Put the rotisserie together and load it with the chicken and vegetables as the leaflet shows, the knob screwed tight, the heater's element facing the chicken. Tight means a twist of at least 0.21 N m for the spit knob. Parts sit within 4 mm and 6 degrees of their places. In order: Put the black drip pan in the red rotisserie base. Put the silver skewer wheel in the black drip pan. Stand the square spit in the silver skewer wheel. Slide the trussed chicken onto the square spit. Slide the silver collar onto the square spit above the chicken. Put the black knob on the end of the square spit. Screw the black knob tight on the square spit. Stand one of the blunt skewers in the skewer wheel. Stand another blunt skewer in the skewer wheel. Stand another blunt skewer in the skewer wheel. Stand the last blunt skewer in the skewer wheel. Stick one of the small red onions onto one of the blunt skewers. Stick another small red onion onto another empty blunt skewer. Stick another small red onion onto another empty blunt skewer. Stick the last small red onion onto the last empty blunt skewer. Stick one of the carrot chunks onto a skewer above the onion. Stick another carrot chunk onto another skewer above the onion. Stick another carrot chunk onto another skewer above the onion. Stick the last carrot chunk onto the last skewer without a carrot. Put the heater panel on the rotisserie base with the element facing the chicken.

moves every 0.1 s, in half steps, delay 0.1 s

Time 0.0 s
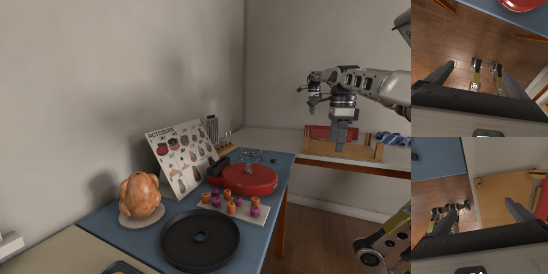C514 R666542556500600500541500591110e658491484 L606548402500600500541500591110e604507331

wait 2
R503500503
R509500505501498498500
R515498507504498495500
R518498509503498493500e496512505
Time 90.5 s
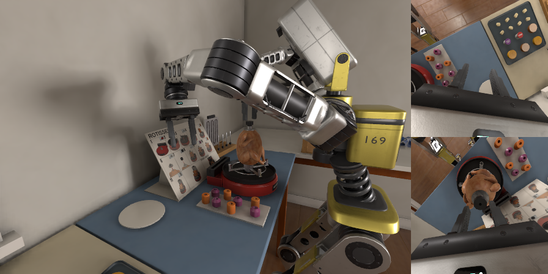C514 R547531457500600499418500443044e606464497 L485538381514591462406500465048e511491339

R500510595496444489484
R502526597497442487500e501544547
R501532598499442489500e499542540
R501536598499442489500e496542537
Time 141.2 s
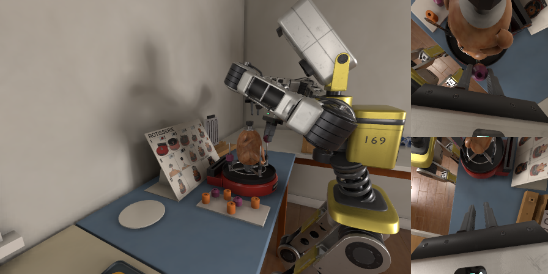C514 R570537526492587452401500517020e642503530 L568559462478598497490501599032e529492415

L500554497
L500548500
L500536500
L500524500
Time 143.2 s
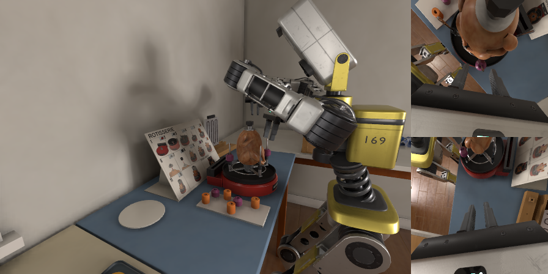C514 R570537526492587452401500517020e642503530 L568553459478598496480499598047e528488412

L467408461498464499500e490458446
L458422451500460500500
L449440439500456500500
L440474428500452500500
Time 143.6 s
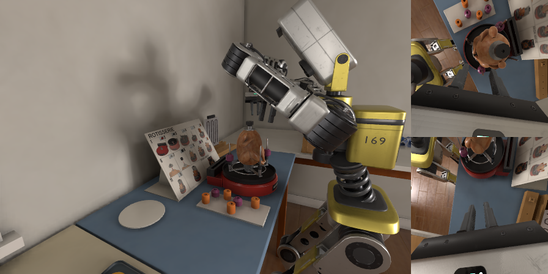C514 R570537526492587452401500517020e642503530 L561533450481598491454499589047e525479399

L435508425498450499500
L440540428498452499500
L446562436499454502500
L449572439499456502500e465526436
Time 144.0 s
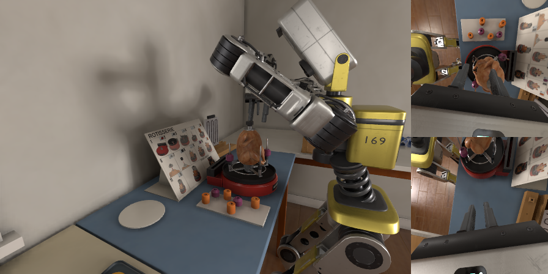C514 R570537526492587452401500517020e642503530 L548533434486598485425500566047e516480382

L450576441498458499500e469530434
L453578444500460500500
L456580446500460500500
L462584454500462500500
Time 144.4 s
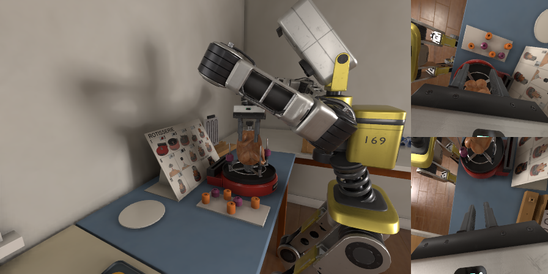C514 R570537526492587452401500517020e642503530 L537550421492598481408500538047e509487367

L469592462500464500500
L476598473500466500500
L482600481500470500500e483546492
L488594486500474500500e487540503
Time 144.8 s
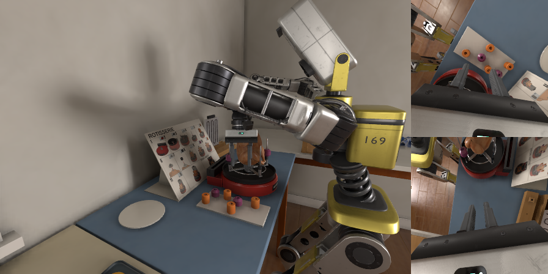C514 R570537526492587452401500517020e642503530 L530570412498598479401501511047e504498359

L492584488502476501500
L492564491502482501500
L495544493500488500500
L497522497500494500500
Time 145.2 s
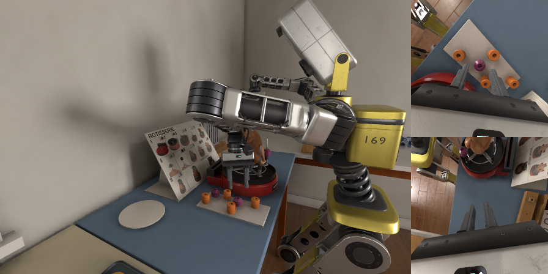C514 R570537526492587452401500517020e642503530 L528589409502598480400501493047e501507359

L500506500
hold
hold
L500518500499500502504
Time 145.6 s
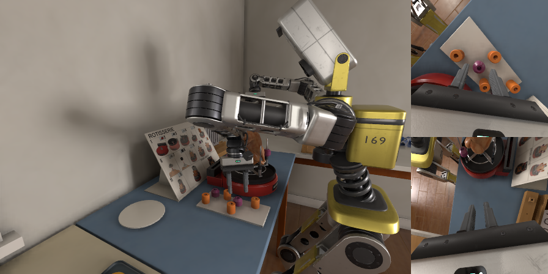C514 R570537526492587452401500517020e642503530 L527591409502598480400501490047e501509359

L499538502
L499550502500500500497
L500550500
L500534500
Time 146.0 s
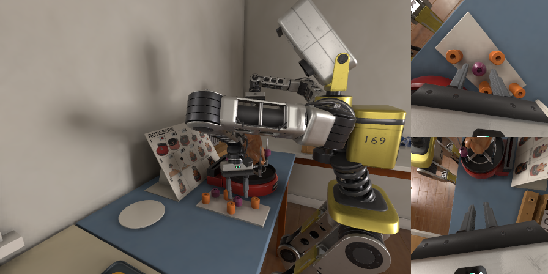C514 R570537526492587452401500517020e642503530 L527598409502598479400500490048e500513361

L500514500
hold
hold
L500500500500500500460
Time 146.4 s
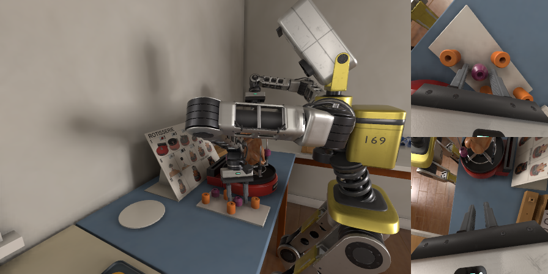C514 R570537526492587452401500517020e642503530 L527603409502598479400500490048e500515363

L500500500500500500460
L500500500500500500467
hold
L500496500
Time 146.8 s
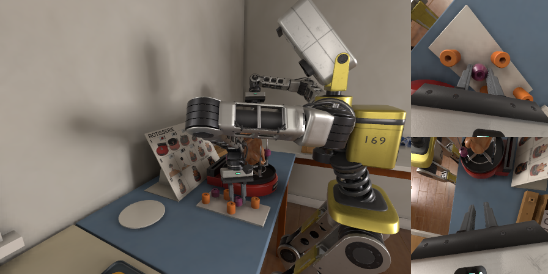C514 R570537526492587452401500517020e642503530 L527603409502598479400500490032e500515362

L500472503
L502442507500498500500
L503416515500496500500e509450495
L504402524500496500500e513442503
